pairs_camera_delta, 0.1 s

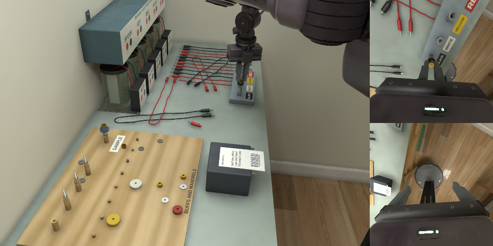R 458 -235 884, -1 82 58, 95 -17 25, 110. L 203 -163 1175, -1 81 58, 99 -7 11, 13. Base. Camera 635, 1 -82 -58

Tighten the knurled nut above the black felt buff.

R: position x=+0 y=+0 z=+0 | L: position x=+0 y=+0 z=-1 rotation rx=-0.4 ry=+22.2 rz=+16.3 grip=-13 | base forward=+0 left=+0 turn_left=+0.0
